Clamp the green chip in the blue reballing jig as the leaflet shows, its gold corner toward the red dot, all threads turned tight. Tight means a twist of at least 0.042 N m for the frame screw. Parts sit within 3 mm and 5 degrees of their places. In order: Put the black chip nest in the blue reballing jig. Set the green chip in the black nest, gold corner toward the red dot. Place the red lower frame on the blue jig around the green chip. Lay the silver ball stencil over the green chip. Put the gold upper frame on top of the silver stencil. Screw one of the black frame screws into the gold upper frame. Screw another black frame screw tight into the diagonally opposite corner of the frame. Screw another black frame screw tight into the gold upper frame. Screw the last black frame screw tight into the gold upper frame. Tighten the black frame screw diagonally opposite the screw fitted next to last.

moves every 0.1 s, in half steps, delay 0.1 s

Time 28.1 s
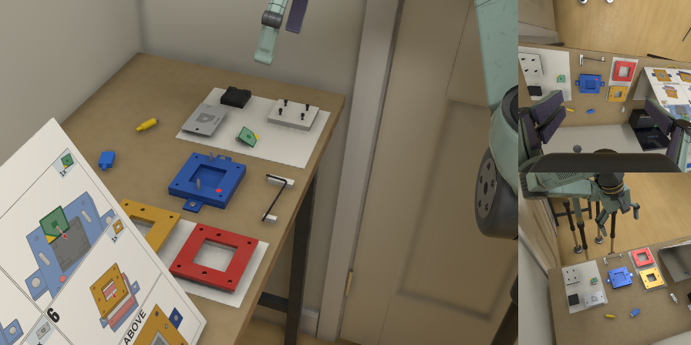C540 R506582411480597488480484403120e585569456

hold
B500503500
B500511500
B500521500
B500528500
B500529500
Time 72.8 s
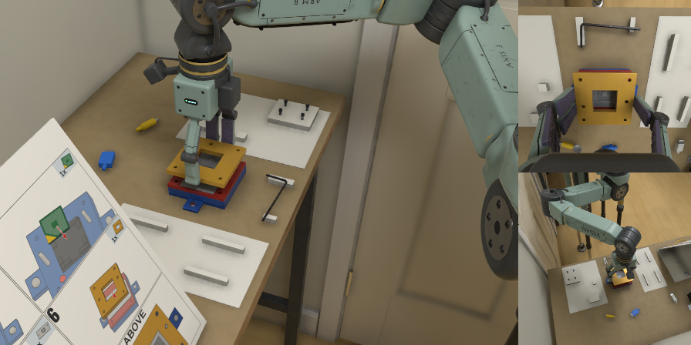C540 R483633421500600500468500405089e569583447

R500508500
R500510500
R500512500
R501512498
R500510500
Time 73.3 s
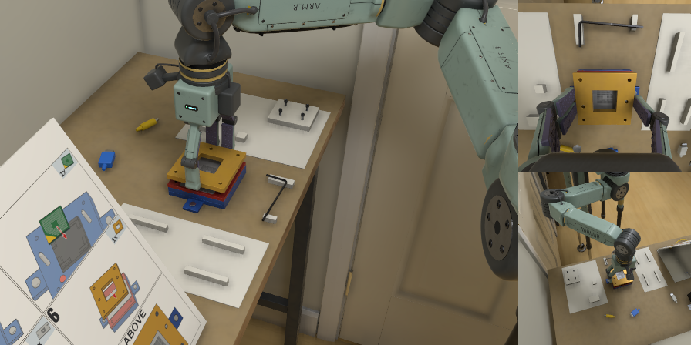C540 R483636421500600500468500405089e569584448

R500508500
R500506500
R500506500
R500504500
hold
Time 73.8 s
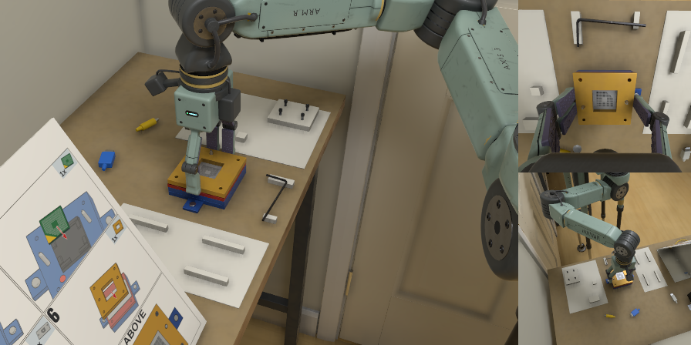C540 R483638421500600500468500405089e570585448

R500502500
hold
hold
R500504500500500500510
R500504500500500500508
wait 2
R500490500
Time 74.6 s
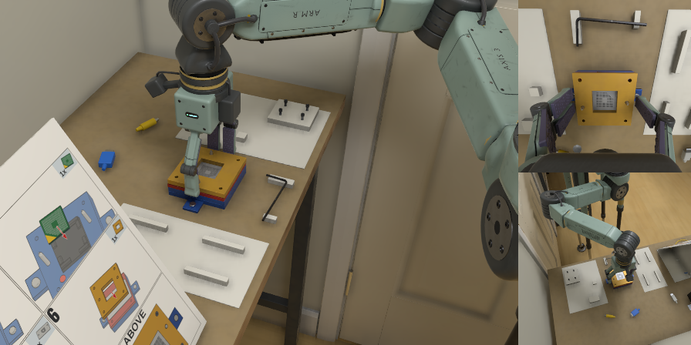C540 R483639421500600500468500405098e570585448

R500478500
R505464512500484500500
R518458531500454500500
R535466555500430500500
R548482573500416500500e559500503
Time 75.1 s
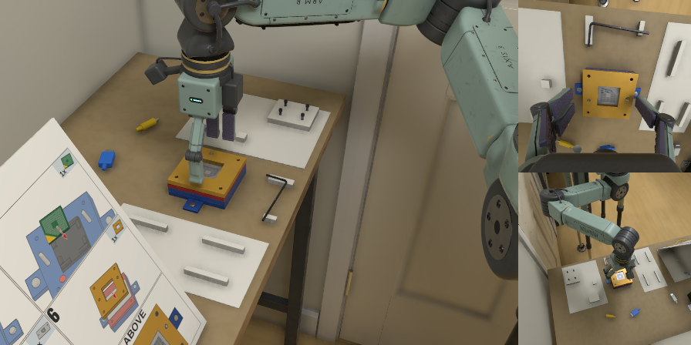C540 R485632424500600500481500402098e571584448

R553494582500410500460e564502501
R556498586501408498460e564494496
R555500588501408498460e561496495
R553500587501408498460e551506496
R553502582500410500460e550502494
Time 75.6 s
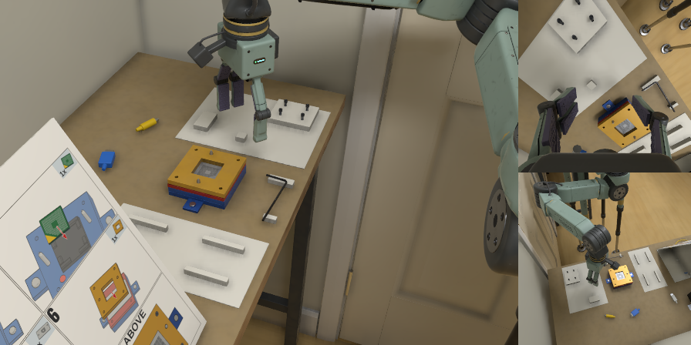C540 R499630446500600500562500421080e590585448

R551502581500414500460e547496492
R547502572502422501460e537502494
R535508555503438499460
R525514539503456499468
R513516522501478498500
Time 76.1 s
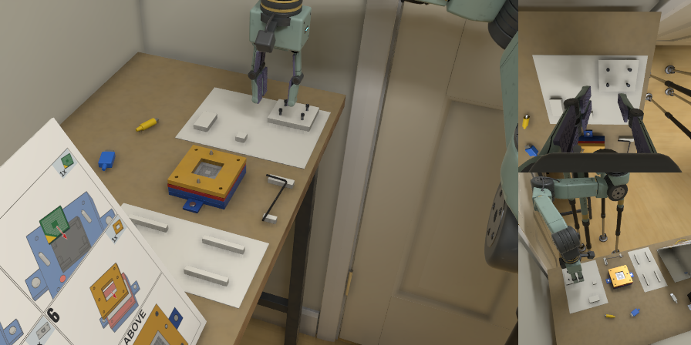C540 R510631464500600500597500476035e598587446

R508516511500492500500
hold
hold
hold
hold
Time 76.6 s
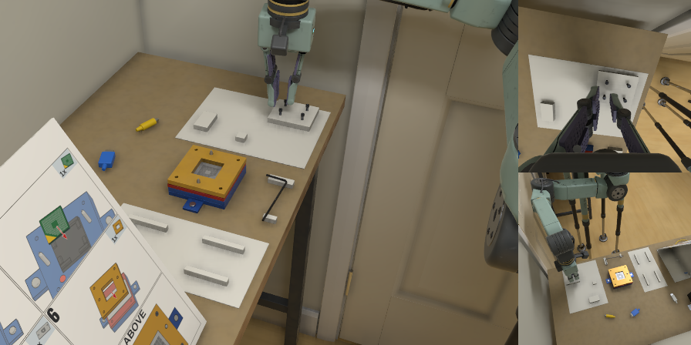C540 R512633466500600500598500482017e599588447

R497510501
R497520501
R500524500
R500520500
hold
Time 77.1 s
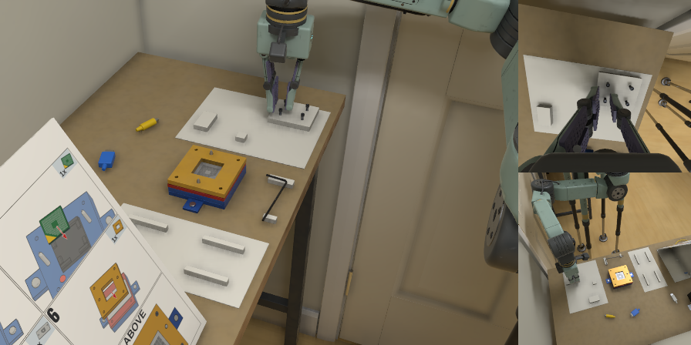C540 R512637466500600500598500482017e599590447

R500504500500500500483
hold
hold
hold
hold
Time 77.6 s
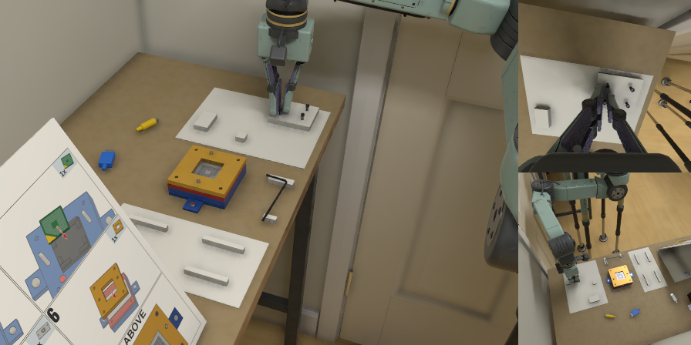C540 R512638466500600500598500482006e599591447

hold
hold
hold
R500498500
R500486500
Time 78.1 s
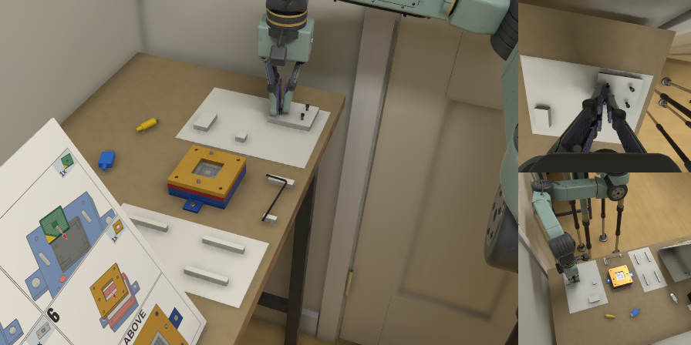C540 R512638466500600500598500482005e599591447

R497468496500494500500
R490454479500466500500e491468496
R479448461500432500500e486454493
R468460435500410500500e475464496
R458480419501402498500
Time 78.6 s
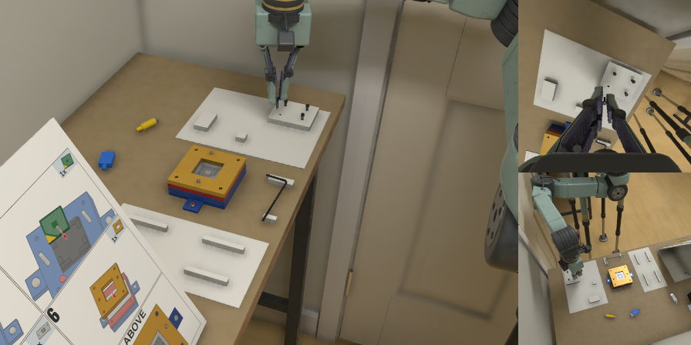C540 R508628459499600500598501521005e596583446

R454496408501398498500
R454500408498398499500e457494505
R453500410498398499500e454484502
R457500416498406499500e452492503
R462502428497420501500e455506505
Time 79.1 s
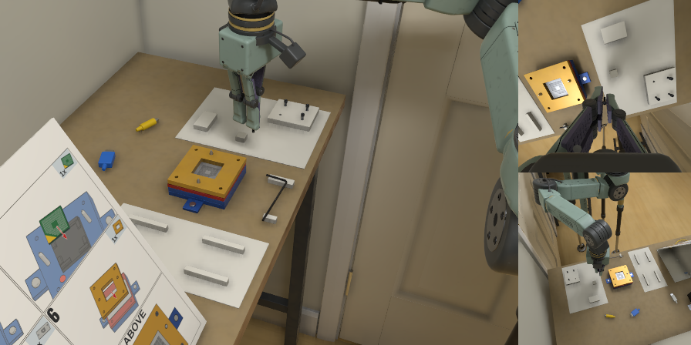C540 R496627436500600501544499590005e585581447

R472502444497438501500e464510504
R481506462499458502500e471512504
R488510479500476500500
R496508491500490500500
hold
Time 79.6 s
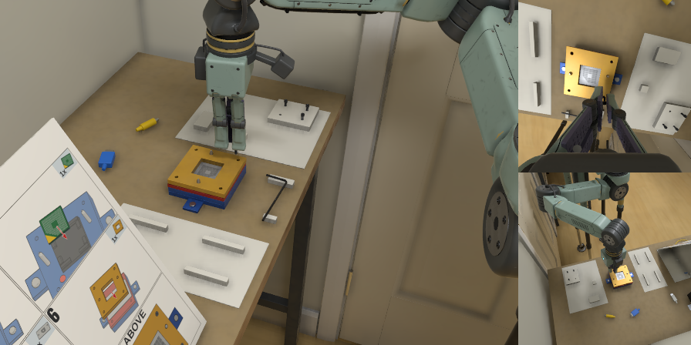C540 R492629427500600500512500599005e578584448

hold
hold
R500502500
R502504501
R503506499
R504506500
